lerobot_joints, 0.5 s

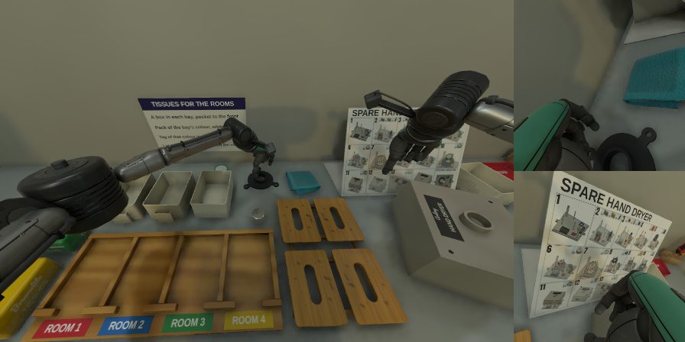R joints 82 76 -64 121 55 -98 82, 479 -360 194, 0 1 -100, 71 -71 -1, 15, tips 15 26 124, 15 67 126, 6 44 74, -10 40 66, -21 39 60. L joints 84 14 -83 63 72 -51 9, 636 -46 57, -1 0 -100, -75 67 0, 47, tips 15 -5 124, 15 -89 125, 7 -43 74, -10 -40 66, -21 -39 59. Torso joints 240. Base. Camera 146 -3 479, 75 -3 -66, -3 -100 0
{"right_j1.pos": 82.1, "right_j2.pos": 76.4, "right_j3.pos": -64.2, "right_j4.pos": 120.8, "right_j5.pos": 55.4, "right_j6.pos": -98.0, "right_j7.pos": 82.3, "right_grip.pos": 15, "right_thumb_x.pos": 14.7, "right_thumb_y.pos": 26.0, "right_thumb_z.pos": 124.0, "right_index_x.pos": 14.8, "right_index_y.pos": 67.5, "right_index_z.pos": 125.7, "right_middle_x.pos": 6.2, "right_middle_y.pos": 43.6, "right_middle_z.pos": 73.9, "right_ring_x.pos": -9.7, "right_ring_y.pos": 39.9, "right_ring_z.pos": 65.8, "right_little_x.pos": -21.4, "right_little_y.pos": 38.8, "right_little_z.pos": 59.5, "left_j1.pos": 84.4, "left_j2.pos": 13.9, "left_j3.pos": -83.5, "left_j4.pos": 63.1, "left_j5.pos": 72.0, "left_j6.pos": -50.7, "left_j7.pos": 9.0, "left_grip.pos": 49, "left_thumb_x.pos": 14.9, "left_thumb_y.pos": -4.6, "left_thumb_z.pos": 124.3, "left_index_x.pos": 14.6, "left_index_y.pos": -89.0, "left_index_z.pos": 125.0, "left_middle_x.pos": 6.6, "left_middle_y.pos": -43.3, "left_middle_z.pos": 73.9, "left_ring_x.pos": -9.8, "left_ring_y.pos": -40.3, "left_ring_z.pos": 66.1, "left_little_x.pos": -21.0, "left_little_y.pos": -39.5, "left_little_z.pos": 59.2, "t1.pos": 239.6, "forward.pos": 0.0, "left.pos": 0.0, "turn_left.pos": 0.0}

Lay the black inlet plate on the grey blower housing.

{"right_j1.pos": 82.1, "right_j2.pos": 76.4, "right_j3.pos": -64.2, "right_j4.pos": 120.8, "right_j5.pos": 55.4, "right_j6.pos": -98.0, "right_j7.pos": 82.3, "right_grip.pos": 15, "right_thumb_x.pos": 14.8, "right_thumb_y.pos": 26.3, "right_thumb_z.pos": 124.1, "right_index_x.pos": 14.6, "right_index_y.pos": 67.1, "right_index_z.pos": 125.7, "right_middle_x.pos": 6.1, "right_middle_y.pos": 43.9, "right_middle_z.pos": 73.4, "right_ring_x.pos": -9.7, "right_ring_y.pos": 39.8, "right_ring_z.pos": 65.7, "right_little_x.pos": -21.2, "right_little_y.pos": 38.8, "right_little_z.pos": 59.6, "left_j1.pos": 83.0, "left_j2.pos": 15.3, "left_j3.pos": -84.1, "left_j4.pos": 64.7, "left_j5.pos": 70.0, "left_j6.pos": -49.0, "left_j7.pos": 10.5, "left_grip.pos": 41, "left_thumb_x.pos": 14.9, "left_thumb_y.pos": -10.6, "left_thumb_z.pos": 124.3, "left_index_x.pos": 14.6, "left_index_y.pos": -82.0, "left_index_z.pos": 125.0, "left_middle_x.pos": 6.6, "left_middle_y.pos": -43.7, "left_middle_z.pos": 73.2, "left_ring_x.pos": -9.8, "left_ring_y.pos": -40.3, "left_ring_z.pos": 65.4, "left_little_x.pos": -21.4, "left_little_y.pos": -39.4, "left_little_z.pos": 58.5, "t1.pos": 239.7, "forward.pos": -0.1, "left.pos": 0.0, "turn_left.pos": 0.0}
